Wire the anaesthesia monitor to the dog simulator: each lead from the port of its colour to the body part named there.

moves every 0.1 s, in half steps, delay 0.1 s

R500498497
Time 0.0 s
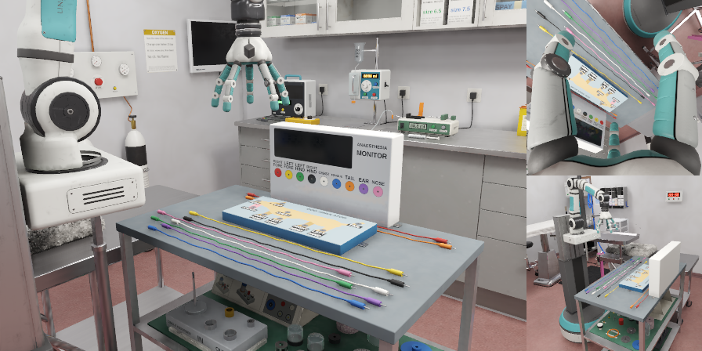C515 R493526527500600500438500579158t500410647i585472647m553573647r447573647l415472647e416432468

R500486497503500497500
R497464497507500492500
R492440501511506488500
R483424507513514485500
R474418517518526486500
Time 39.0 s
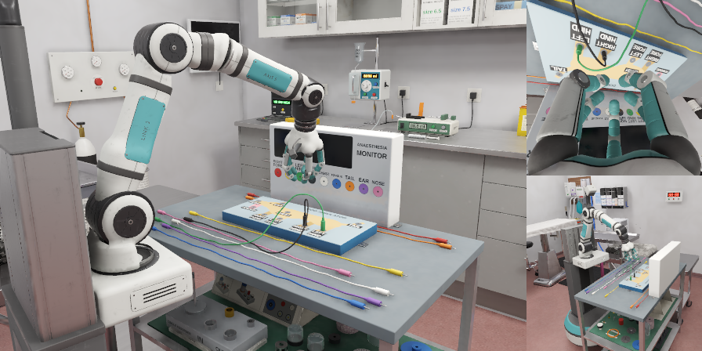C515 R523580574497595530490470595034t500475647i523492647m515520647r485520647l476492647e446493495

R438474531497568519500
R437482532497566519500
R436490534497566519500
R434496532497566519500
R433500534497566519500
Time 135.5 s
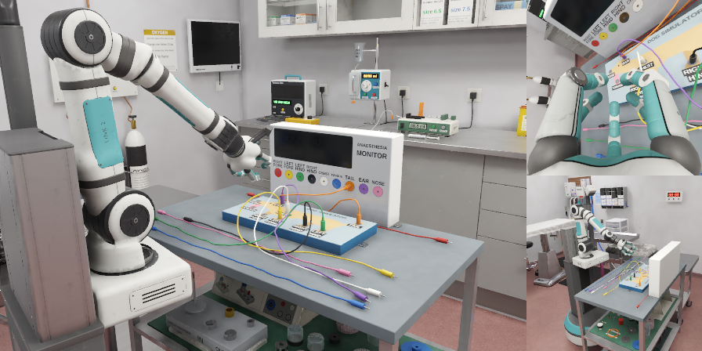C515 R490579585528554579466583455041t500472646i526492647m516523647r483523647l473491646e417489470

R458534615480456498500
R470538615482460500500
R482538615486464501500
R489540613487468502500
R493540608489472501500
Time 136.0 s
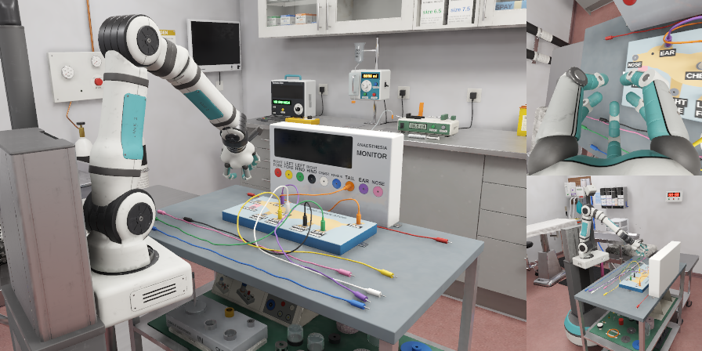C515 R480589615499567574488573433041t500472646i526492647m516523647r483523647l473491646e434491493

R498538602490476499500
R501536599491478498500
R503536596494480498500
R505536595495482496500
R508536590497484495500
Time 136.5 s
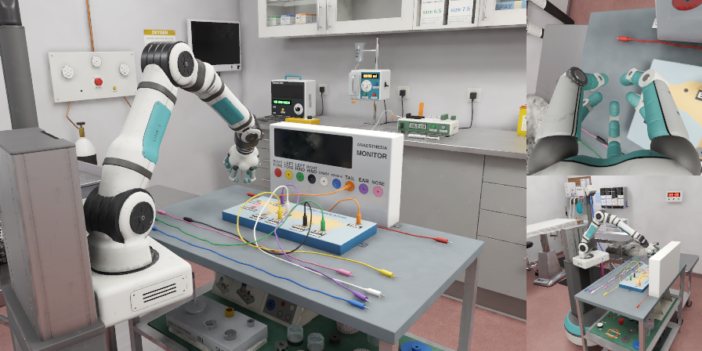C515 R480601646485575565505566425041t500472646i526492647m516523647r483523647l473491646e448506525

R508534587500488494500
R512534586502490494500
R515532583504492493500
R517528571505496494500
R518522558508498497500
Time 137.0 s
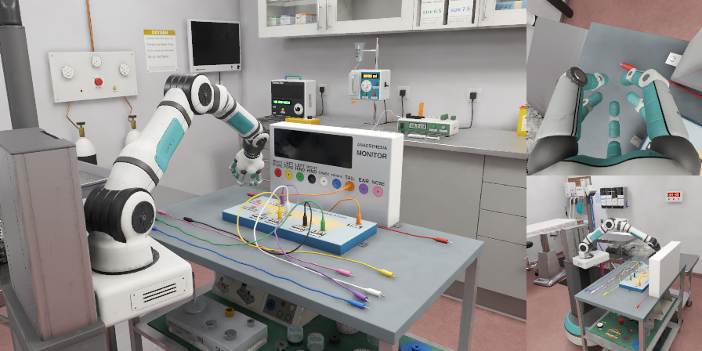C515 R484611669483575563516566426041t500472646i526492647m516523647r483523647l473491646e454525543

R518514543
R516508527505500497500
R508502512
R502498501
hold
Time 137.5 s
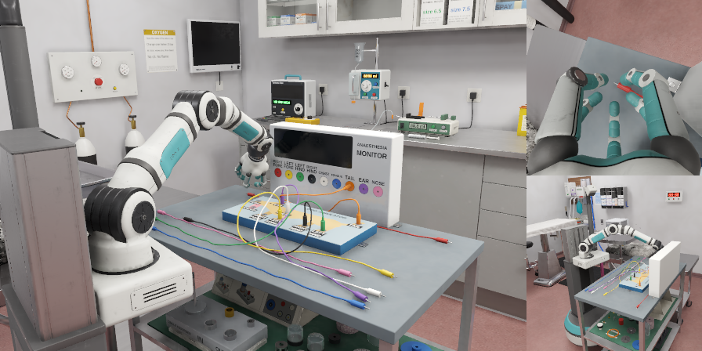C515 R487613676484573566517568429041t500472646i526492647m516523647r483523647l473491646e457532547

hold
R498510511502502501500
R494522524
R492530525
R493530520500502500500
R497528513
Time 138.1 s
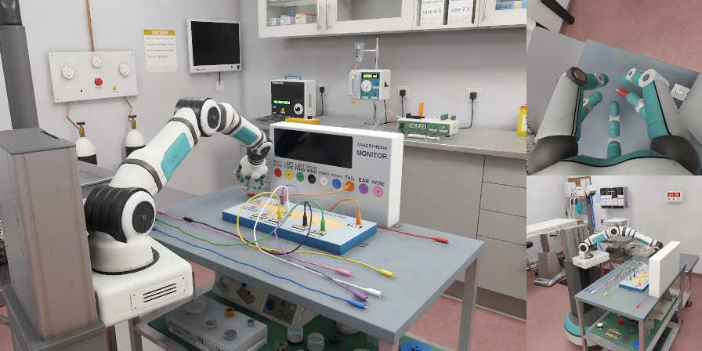C515 R486618680484573566516568429041t500472646i526492647m516523647r483523647l473491646e457538550

R498526509t500501500i497501500m499498500r501498500l501500500
R497520503501500498500t500504500i494502500m497495500r503495500l504501500
R497514500
R500506497t500504500i495502499m497495499r503495499l504501500
R501502496t500504500m497497499r501499499l504502500
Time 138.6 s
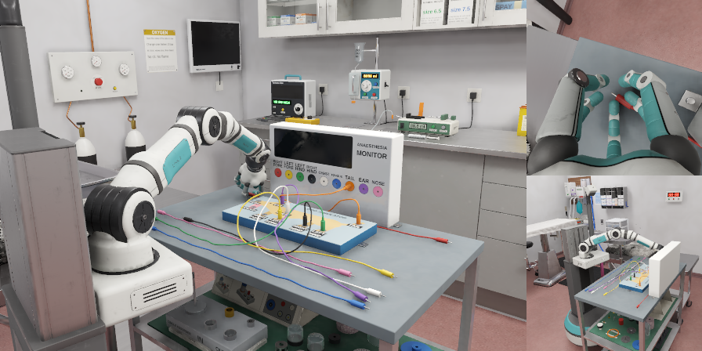C515 R485625683485573566516568429032t500475646i522493647m514519647r486519647l476492646e457543553

R501500496t500504500m498498500r500501500l504502500
R498500496t500501500i497501499m498498499r503498499l502501499
R498500496t500503498i492502497m495495497r506494497l506502497
Rl505501497
R500500497t500504498i493502497m494495497r506494497l505501498
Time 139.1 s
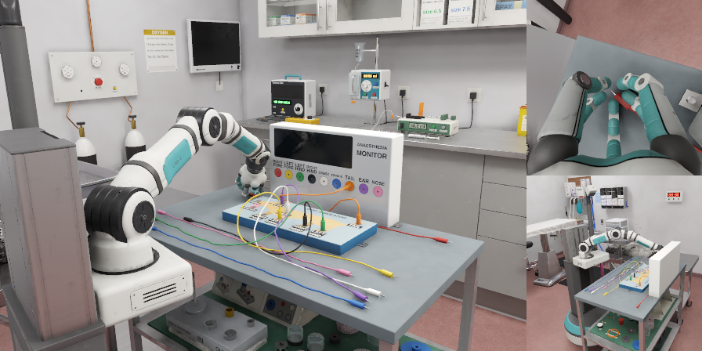C515 R485626683485573566516568429023t500480645i516495645m512514645r487515645l482494645e457543553

Rt500503499i495501498m495496497r506495497l504501498
Rt500503499i496501498m495496497r506495497l504501498
Rt500503499i496501498m494496497r506495496l504501498
Rt500503499i496502498m493496497r507494496l504501498
Rt500503498i496502497m493495496r508494495l504502498
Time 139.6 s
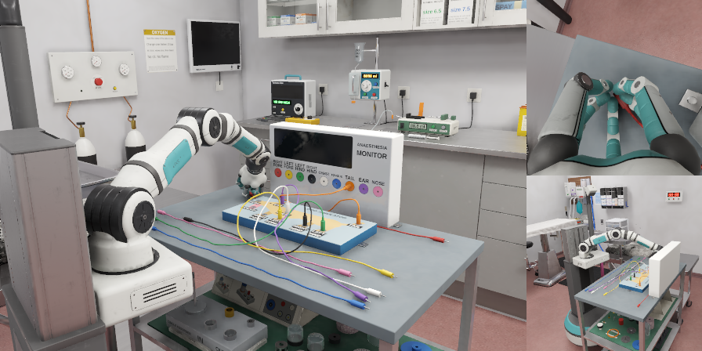C515 R486626683485573566516568429015t500484644i510496642m511510644r488511644l487496642e457544553

Rt500495503i510498505m501508504r500506503l493498505
Rm501509504r500508503
Rm501510504r500509503
R495498496m501508502r500507502
R490500496i502499500m500507502
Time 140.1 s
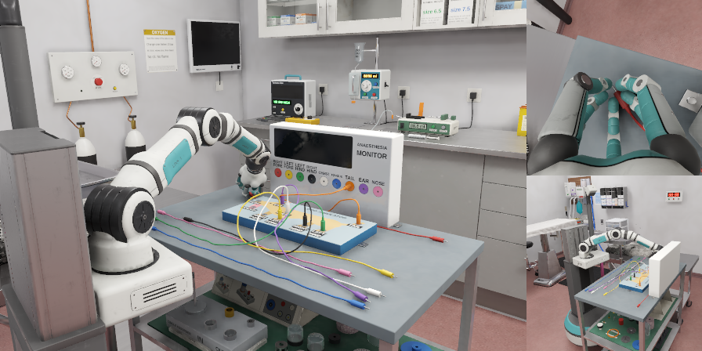C515 R485626683485573567516568429024t500480646i518494647m513516647r487516647l482494646e457543553

R479500497
R467500495m498504501r501502501
R454500489500490500500m497503501
R446502482500474500500m496503500r500501500
R443502474499460502500m496502500
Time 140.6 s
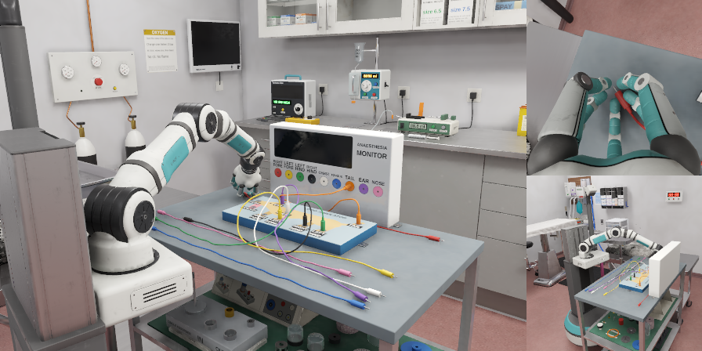C515 R477626682482573566520568430028t500480646i519494646m514518648r488519648l481494647e454540553

R440502463499452502500m496502499r501500500
R439500454502448501500m496502499r501500500
R440500447502448501500m496502499r501499500
R447500445499452502500m495501500
R453500448499458502500m495501500
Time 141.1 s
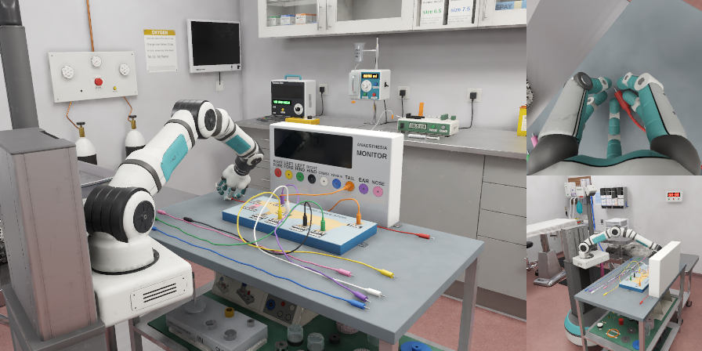C515 R463626672457573554546568444026t500480646i519494646m513518647r488517647l481494647e454538552

R463500457500468500500
R475500468500478500500m496501499
R487498481499488502500m496501499r503499499
R495498490
hold
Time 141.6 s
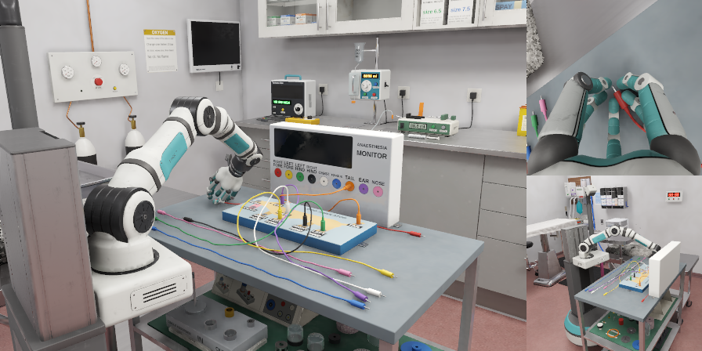C515 R454626662445573540559568457025t500480646i519494646m512517647r487517647l481494647e454537551

hold
Rt500499500i501500500r503500499l499500500
Rt500496500i504499500m499505499r501504499l495499500
Rt500493500i506498500m501508499r499507499l493498500
Rm501508499r499507499
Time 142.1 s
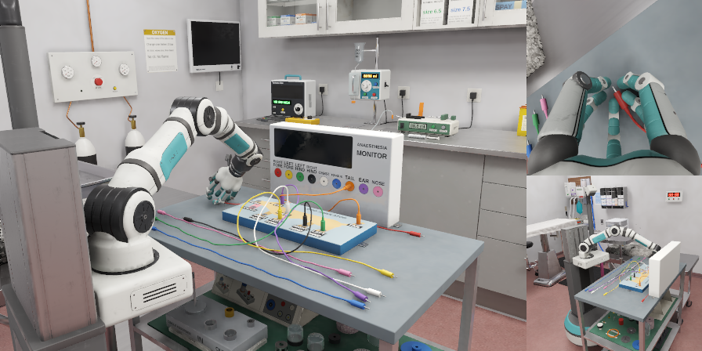C515 R454626662445573540559568457028t500478646i521493646m512518646r487517646l479493647e454537551

Ri504499500m502508500r498507499
Rt500499500m502507501r498506500
Rm502506502r498505501
R500492497m503506503r498505502
R500482497
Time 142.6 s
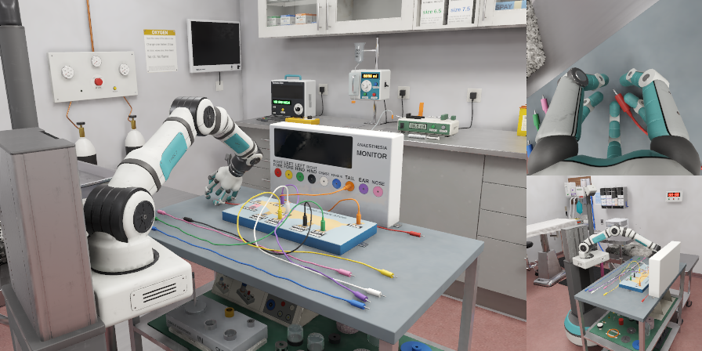C515 R454626662445573540559568457037t500473646i526492646m513522645r485522645l474492647e454537551

R503470497501496496500r499502502
R505462494502490489500m501499501r500498501
R507464492500482479500m500496500r500496500
R508472491497474470500m501497499r499498500l501500500
R512478489492468464500t500502500i498500500m498495499r501497500l502500500
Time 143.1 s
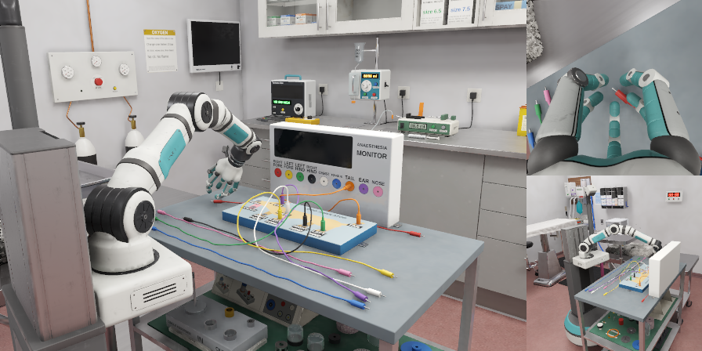C515 R455618661450579535570561463041t500473647i526492646m516524647r484523647l474492647e452533550

R513484488487464457500t500503499i497501499m497495498r502497498l504501498
R513488488484464454500t500500501i500500501m500499500r501499500l501500500
R511492488483468453500t500501500i499500500m500499500r501499500l501501500
R511496488483472456500t500505498i493502497m496494497r504494497l507502497
R509498489485478463500t500501500i499500500m500499500r501499500l500500501
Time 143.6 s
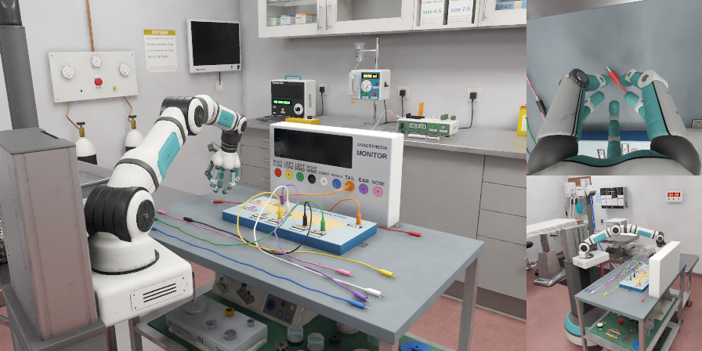C515 R460616658483598509597518487033t500476646i523492646m515520646r485520646l478493646e445537555

R509504489488484471500l498500501
R505508491490490478500m502503502
R504506493494494489500
hold
hold
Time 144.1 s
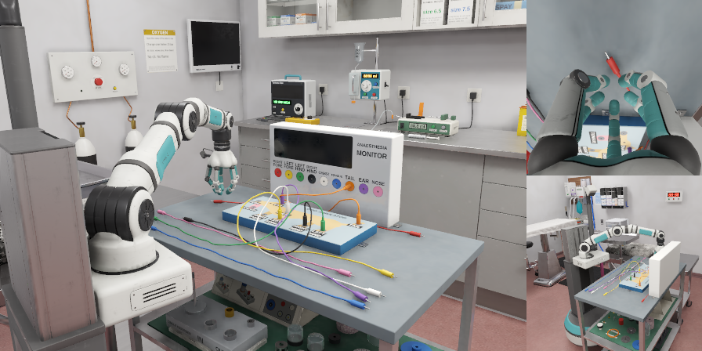C515 R462618656498600500600502495034t500475647i523492647m515520647r486520646l476493647e442541557

hold
R486508504500506500500
R475518513500514500500
R473526516500516500500
R477528511500514500500
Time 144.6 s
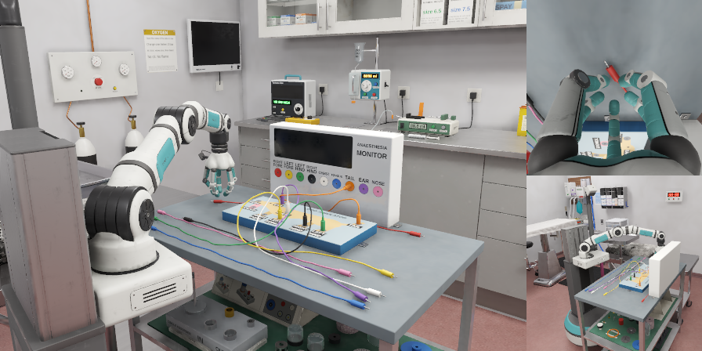C515 R458622659498600500599502487034t500475647i523492647m515520647r486520646l476493647e440545559

R485528505501508498500
R494524500t500502500i499501500m499498500r500499500l502500500
R498518499t500505500i495502500m497496500r502497500l505501500
R500512497t500505500
R498504496t500499500m497496500r503497501l505501500
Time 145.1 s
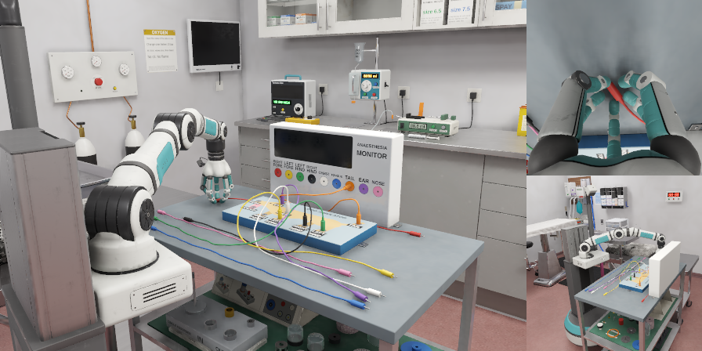C515 R456628660499600501599501484029t500478647i521493647m513518647r486519646l478493647e439548560

R495500496t500501499i499500499m499498499r501499499l502501499
Rm499499499r500500499
hold
hold
R500496497500502503500
